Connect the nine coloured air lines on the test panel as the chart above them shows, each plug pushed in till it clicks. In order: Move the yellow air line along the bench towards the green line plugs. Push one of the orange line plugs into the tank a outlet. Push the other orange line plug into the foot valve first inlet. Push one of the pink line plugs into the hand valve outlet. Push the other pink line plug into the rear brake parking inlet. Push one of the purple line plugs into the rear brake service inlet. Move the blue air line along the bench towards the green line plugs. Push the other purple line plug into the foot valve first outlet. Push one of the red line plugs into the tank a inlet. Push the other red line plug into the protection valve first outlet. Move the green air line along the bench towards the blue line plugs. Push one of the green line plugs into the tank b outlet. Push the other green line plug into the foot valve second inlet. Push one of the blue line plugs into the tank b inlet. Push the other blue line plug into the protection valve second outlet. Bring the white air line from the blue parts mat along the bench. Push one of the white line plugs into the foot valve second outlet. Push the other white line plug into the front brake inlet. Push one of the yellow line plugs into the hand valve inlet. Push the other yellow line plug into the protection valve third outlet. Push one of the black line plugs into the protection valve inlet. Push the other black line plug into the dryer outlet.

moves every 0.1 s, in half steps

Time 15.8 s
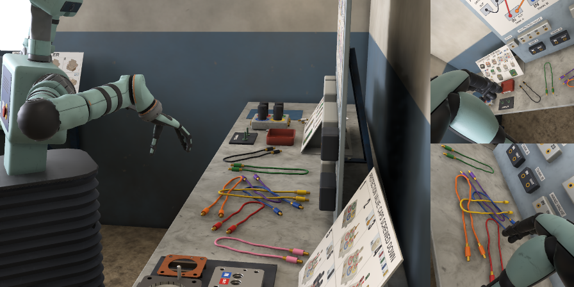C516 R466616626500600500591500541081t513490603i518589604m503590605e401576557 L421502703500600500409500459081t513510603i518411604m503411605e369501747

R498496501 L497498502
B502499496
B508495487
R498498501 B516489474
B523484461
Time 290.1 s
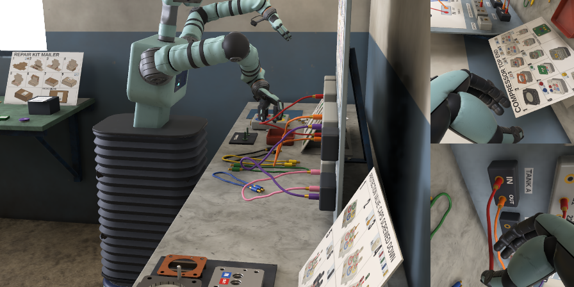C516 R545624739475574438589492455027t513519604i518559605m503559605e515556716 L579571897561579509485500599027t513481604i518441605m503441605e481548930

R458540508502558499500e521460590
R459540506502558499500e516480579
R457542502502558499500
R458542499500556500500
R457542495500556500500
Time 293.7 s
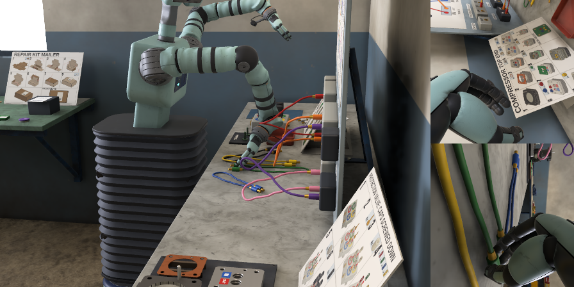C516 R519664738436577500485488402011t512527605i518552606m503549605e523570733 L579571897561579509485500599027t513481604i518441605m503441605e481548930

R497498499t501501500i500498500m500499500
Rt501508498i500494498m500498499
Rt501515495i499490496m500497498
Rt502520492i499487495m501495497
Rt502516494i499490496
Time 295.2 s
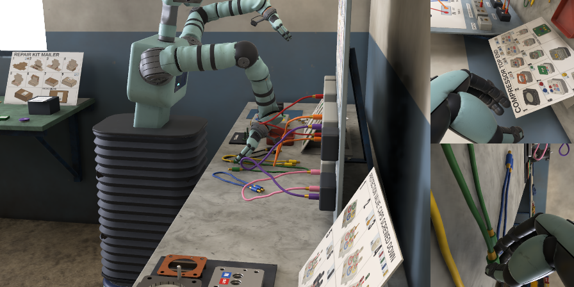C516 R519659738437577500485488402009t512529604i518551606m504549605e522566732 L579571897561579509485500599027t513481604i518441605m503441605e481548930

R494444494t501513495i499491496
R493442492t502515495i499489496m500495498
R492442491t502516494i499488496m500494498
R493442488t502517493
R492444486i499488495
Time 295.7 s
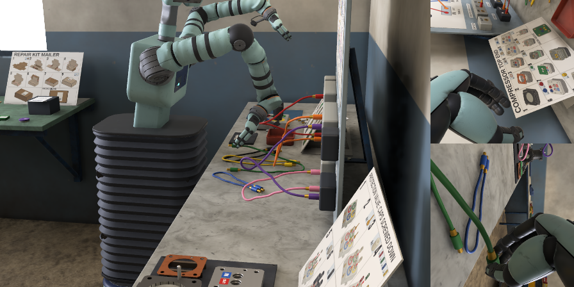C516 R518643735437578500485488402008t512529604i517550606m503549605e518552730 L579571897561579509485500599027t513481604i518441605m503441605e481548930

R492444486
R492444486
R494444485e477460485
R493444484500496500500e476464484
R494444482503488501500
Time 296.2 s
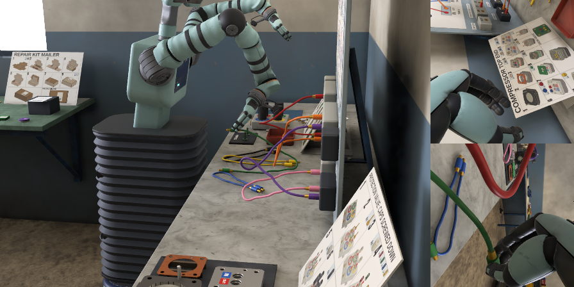C516 R516630732437578500486488402008t512529604i517551605m503549605e512540726 L579571897561579509485500599027t513481604i518441605m503441605e481549930

R494444482505474501500
R493446481508460502500
R495446480511450503500
R495448480513446502500e455470455
R496448477514444503500e450480444
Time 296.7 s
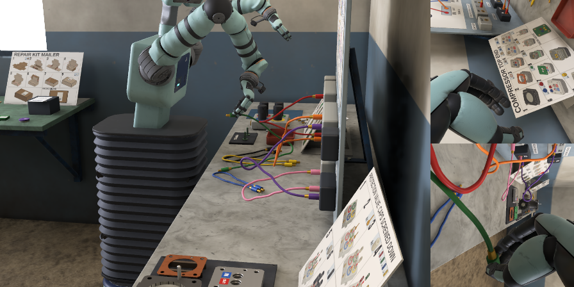C516 R516614726441578480530499405008t512529604i517551605m503549605e500528717 L579571897561579509485500599027t513481604i518441605m503441605e481549930

R499450475513444506500e448486440
R502452471511444507500e446496437
R504456467511444507500
R508462463510444508500
R512466461508444509500
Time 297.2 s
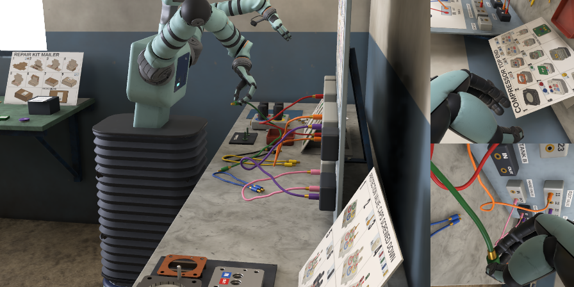C516 R518602717452577459575512435008t512529604i517551605m503549605e484528698 L579571897561579509485500599027t513481604i518441605m503441605e481548930

R517476458509444511500
R518484457506448510500
R510492471501468506500
hold
R500498500500498500500t501513496i501489496
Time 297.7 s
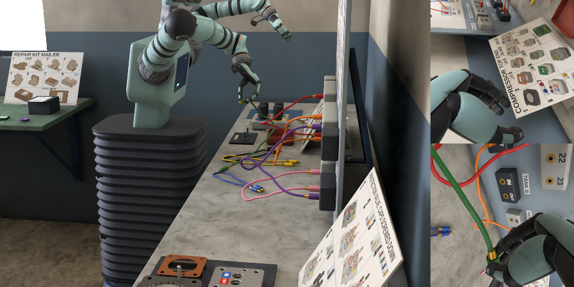C516 R522599709461576448590519461008t512529604i517551605m503549605e473537686 L579571897561579509485500599027t513481604i518441605m503441605e481548930

Rt500510497i501491497m501496498
hold
Rt500511496i499492497
Rt501512496
hold
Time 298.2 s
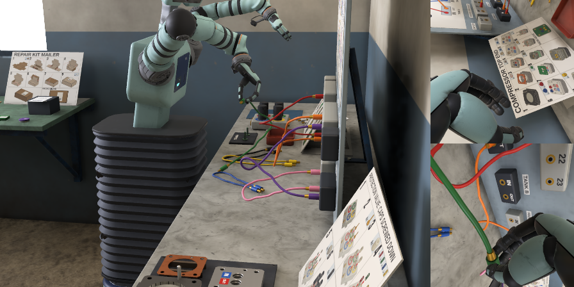C516 R522599709461576448590519461009t511528604i518550605m504549605e473537686 L579571897561579509485500599027t513481604i518441605m503441605e481548930

R499498498501498502500
R510500485503478505500
R520506467503456510500
R524512458503446512500t502514496i499491497m500495497
R527518459503442512500t502515495i499490496m500494497
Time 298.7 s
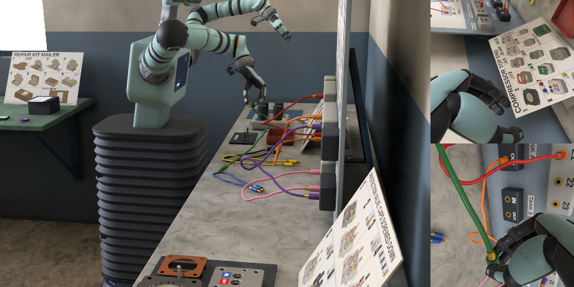C516 R527601703471575440596526487009t512528604i518550605m504549605e467544680 L579571897561579509485500599027t513481604i518441605m503441605e481548930

R529524462501442513500t503517494i499489496
R529526467498442513500i500488496
R529528471498442513500
R529530471497442511500
R529530471494442510500
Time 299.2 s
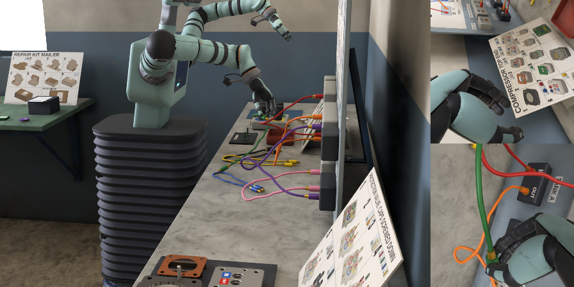C516 R537610693501571430582540541008t512529604i519550606m504548605e459552675 L579571897561579509485500599027t513481604i518441605m503441605e481548930

R527532470494442510500
R528534472493442511500
R529536474492442510500
R528536476491442508500
R528534476490442506500
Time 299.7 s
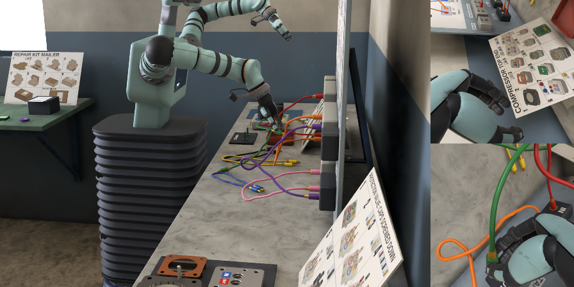C516 R547620686532567433545552573007t512529604i519551606m504548604e458556674 L579571897561579509485500599027t513481604i518441605m503441605e481548930

R530534475489444504500
R532534476488448503500
R533532478492462502500e533510504
R534532480496478500500
R537530480497490499500
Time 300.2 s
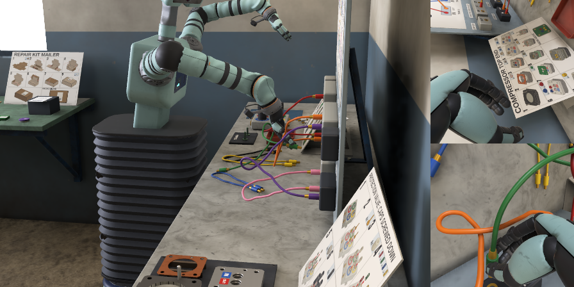C516 R557630680553563443516558580007t512529604i519551606m504548604e465559674 L579571897561579509485500599027t513481604i518441605m503441605e481549930

R538526482
R537520485
R535514489
R524508493
R514502496t502513495i498489495m500496498
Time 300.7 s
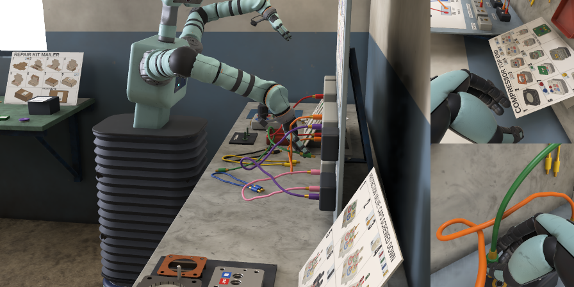C516 R567635676553563443516558580007t512529604i519551606m504548604e475564676 L579571897561579509485500599027t513481604i518441605m503441605e481549930

R506498499t502510497i498491496m500497499
hold
Rm500498499
hold
R498496501499498498500
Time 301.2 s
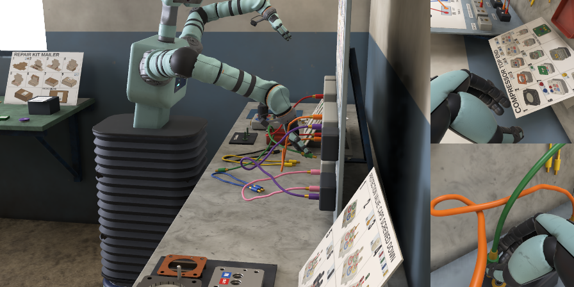C516 R567635676553563443516558580008t513529604i517551605m504547604e476564677 L579571897561579509485500599027t513481604i518441605m503441605e481549930

R497496499497492495500
R497498499496484489500
R499498498497482483500
R499496498497480483500
R499496498498480485500
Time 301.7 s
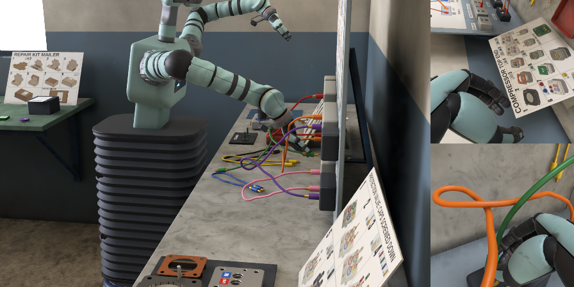C516 R568635676567555450511559580008t513529604i517551605m504547604e472566675 L579571897561579509485500599027t513481604i518441605m503441605e481549930

R499500498498482485500
R498498501500488488500
hold
Rt500505498i500497499
R497498499t500505498i500497499m500499500
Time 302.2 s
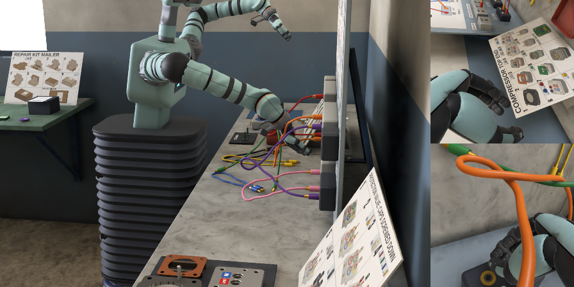C516 R568635676575549456509559581000t513536602i517545603m504546603e469567674 L579571897561579509485500599027t513481604i518441605m503441605e481549930

Rt499497503i501502503m500499502
Rt499497503i501501502m500498502
Rt500499502i500499501m500497501
Rt500502500i500496500m499500500
Rt501509497i499494498m500498499
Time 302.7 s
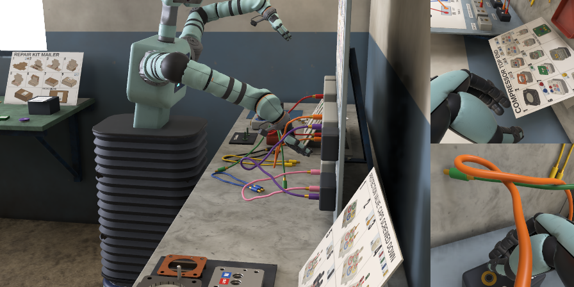C516 R568635676575549456509559581000t513534605i518545605m503543605e469567674 L579571897561579509485500599027t513481604i518441605m503441605e481549930

R498496501500506504500t501510496i499493497m500498498
R496496505504526523500t501503498i500500498m500502499
R496496505505542536500t501490500i500509500m500511500
R498494504503530524500t500483501i500514501m500515501
R498494501500512507500t500484501i500513501m500513501
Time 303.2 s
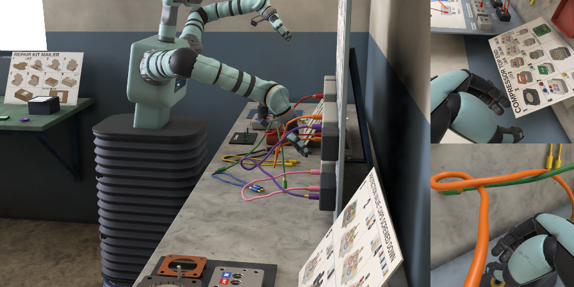C516 R567635676554562443516559579015t513526604i517554605m503554605e475565676 L579571897561579509485500599027t513481604i518441605m503441605e481549930

hold
hold
hold
R493486500501500502500
R486470499503502501500
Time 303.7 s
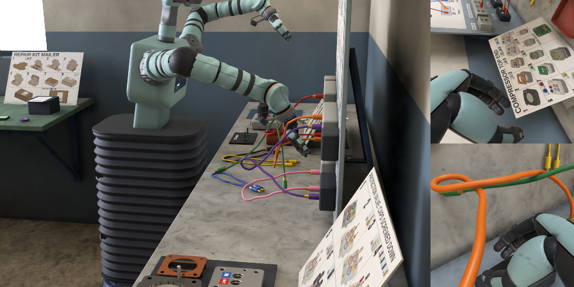C516 R567634676553563443516559579027t513520604i518559605m503559605e475564676 L579571897561579509485500599027t513481604i518441605m503441605e481549930

R470444497511506498500
R459420494519510496500
R454406493522512494500
R453402491526514494500
R453404491528516493500
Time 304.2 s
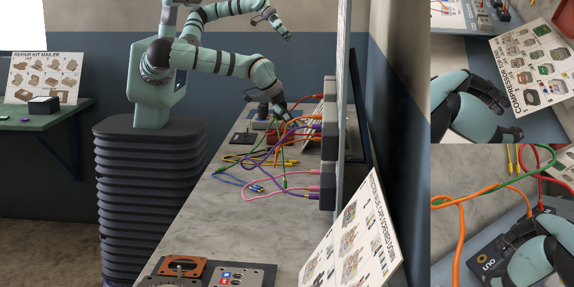C516 R555611675550571450527542587027t513520604i518559605m503559605e459557674 L578571897561579509485500599027t513481604i518441605m503441605e481549930

R453404491528516493500
R453404491528516493500
R453404491527514491500
R451404492526514489500
R451404492526516489500
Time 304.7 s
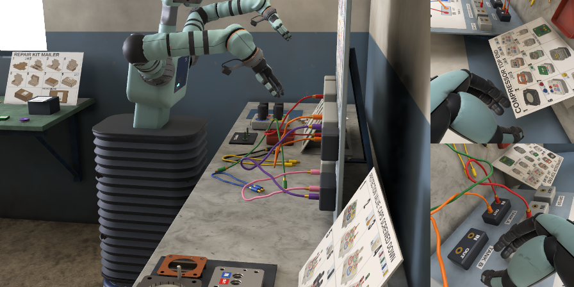C516 R542586673550577462543516589027t513520604i518559605m503559605e442554674 L579571897561579509485500599027t513481604i518441605m503441605e481549930

R455412492524516490500
R464424494522512489500
R475448496516508493500
R485468498509506495500
R492482498503502498500
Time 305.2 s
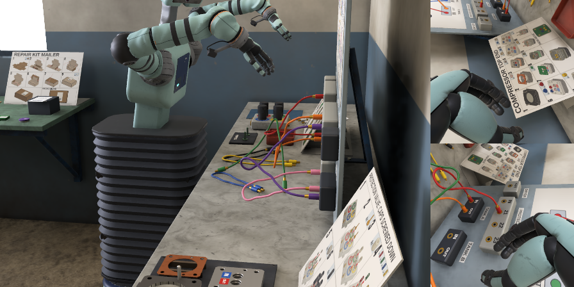C516 R535571672553579468551500586027t513520604i518559605m503559605e433554676 L579571897561579509485500599027t513481604i518441605m503441605e481549930

hold
hold
hold
B500498500
B500491500
B500482500
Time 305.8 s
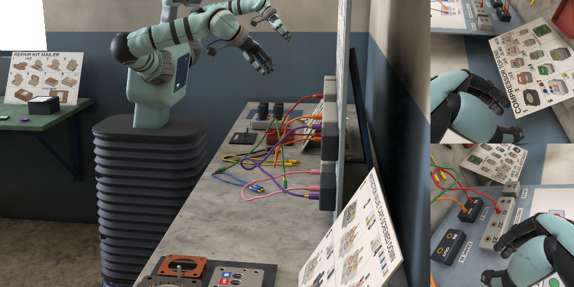C516 R535571671553579469551500586027t513520604i518559605m503559605e433553674 L579571897561579509485500599027t513481604i518441605m503441605e481549928

B500472500
B500463499
B501456499
B501449499
B500443499
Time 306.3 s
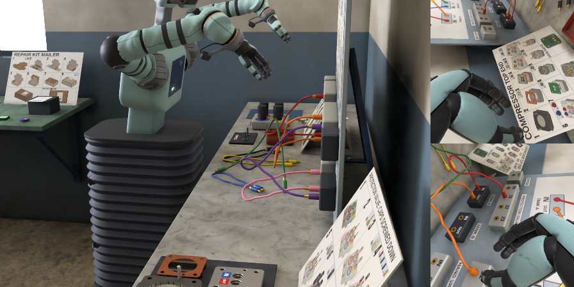C516 R530571649552579469551500586027t513520604i518559605m503559605e428553653 L575571874561579509485500599027t513481604i518441605m503441605e477549907

B500438499
B501435499
B501433499
B500433499
B500433499
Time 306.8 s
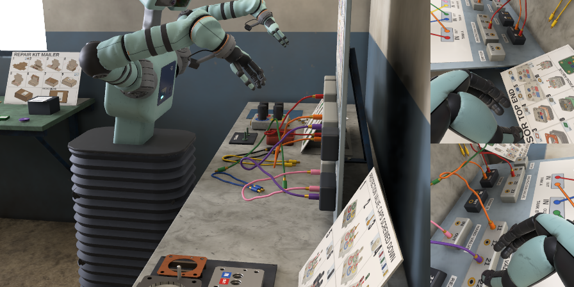C516 R523571613552579469552500586027t513520604i518559605m503559605e421553618 L568571838561579509485500599027t513481604i518441605m503441605e470549872

B500436499
B501440500
B501445500
B500451499
B500458499
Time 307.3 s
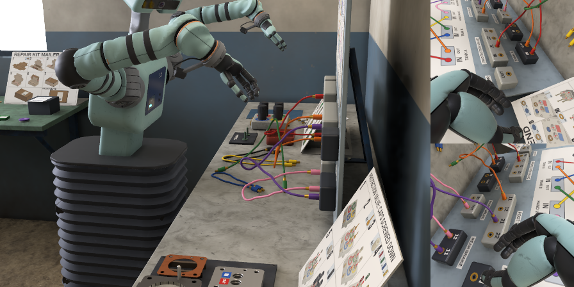C516 R516571580552579469552500586027t513520604i518559605m503559605e415553586 L562570805561579509486500599027t513481604i518441605m503441605e465549840

B500467500
B500476500
B500486499
hold
hold
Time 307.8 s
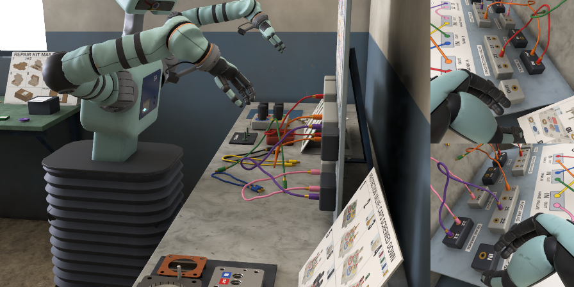C516 R513571569552579469552500585027t513520604i518559605m503559605e412553575 L559570794561578509486500599027t513481604i518441605m503441605e462549829

hold
hold
hold
hold
hold
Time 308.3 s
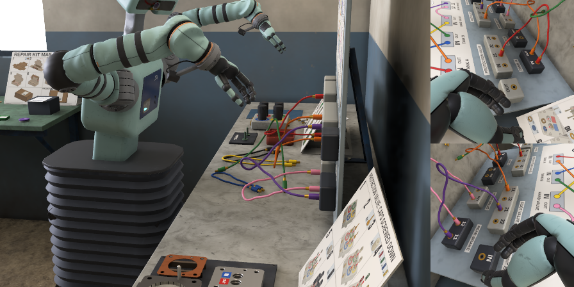C516 R514571570552579468552500585027t513520604i518559605m503559605e412553575 L560571795561579509486500599027t513481604i518441605m503441605e462549829

hold
L498500501
L494504490
L489512474
L478520451
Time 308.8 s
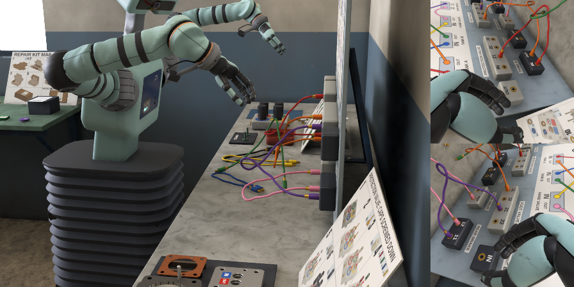C516 R514571570552579468552500585027t513520604i518559605m503559605e412553575 L559572792561579509486500599027t513481604i518441605m503441605e462548829

L466528427501502502500
L459530415504516507500
L456530414507530512500
L457532416510542517500
L457532416515550521500
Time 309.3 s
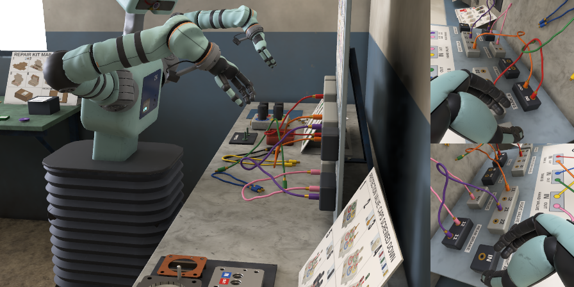C516 R514571570552579468552500585027t513520604i518559605m503559605e412553575 L548582769556583502505494600027t513481604i518441605m503441605e466550829

L459532415517552520500
L461534414520554518500
L460536412524554516500
L462540413524552513500
L463544415523552512500e600534438
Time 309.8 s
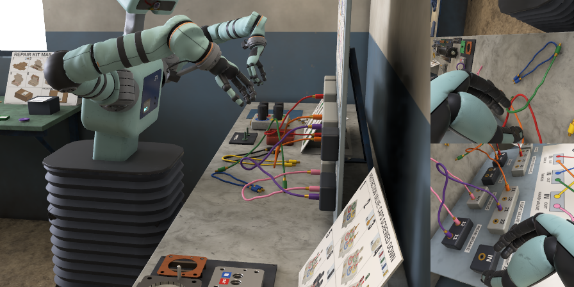C516 R514571570552579468552500585027t513520604i518559605m503559605e412553575 L538593745540591497554479581027t513481604i518441605m503441605e494562821

L466546415524552509500
L469548416526552505500
L472550417527552503500
L473554419525550499500
L476558421524550497500
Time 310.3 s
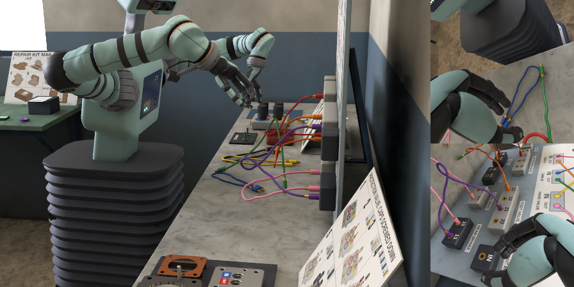C516 R514571570552579468552500585027t513520604i518559605m503559605e412554575 L530606724535594501584468543027t513481604i518441605m503441605e518569796

L480562423525552495500
L484564426524552490500
L488568428523550488500
L491570431522550487500
L496574435519552484500
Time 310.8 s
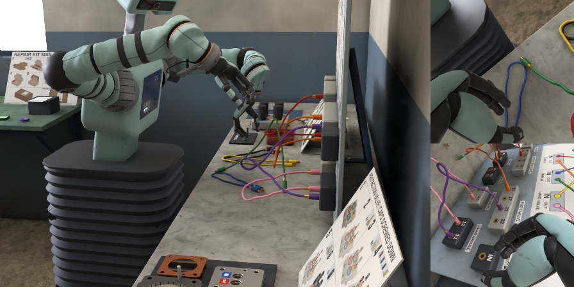C516 R514571569552579468552500585027t513520604i518559605m503559605e412554575 L527627701545589505589457484027t513481604i518441605m503441605e528577764

L502576436518552483500
L507578442516552479500
L514580450513550478500
L520572460509540480500
L525562471505530485500
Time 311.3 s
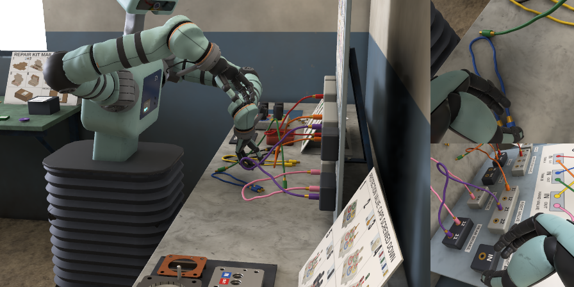C516 R514571569552579468552500585027t513520604i518559605m503559605e412554575 L531648684559580495562450440027t513480604i518441605m503441605e524592741

L523544484502516492500
L522524494
L538510494e491526496
L556502492
L557498494
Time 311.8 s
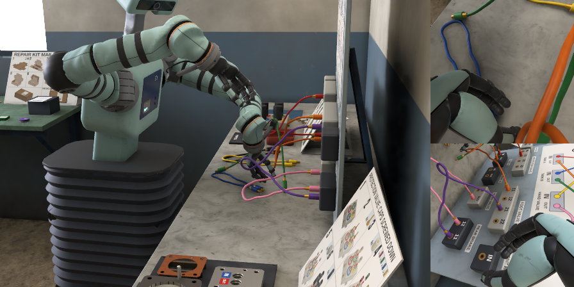C516 R514571570552579468552500585027t513520604i518559605m503559605e412554575 L541655680561578492556449435027t513480604i518441605m503441605e521600737

L548496495
L537496496
L527496498
L514496501
hold
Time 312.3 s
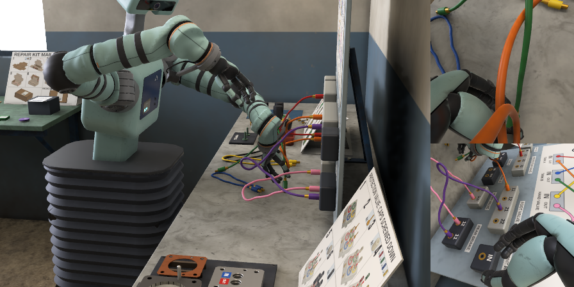C516 R514571570552579468552500585027t513520604i518559605m503559605e412554575 L550655678562578491556449435027t513480604i518441605m503441605e520600734

hold
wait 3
L500498504
hold
hold
hold
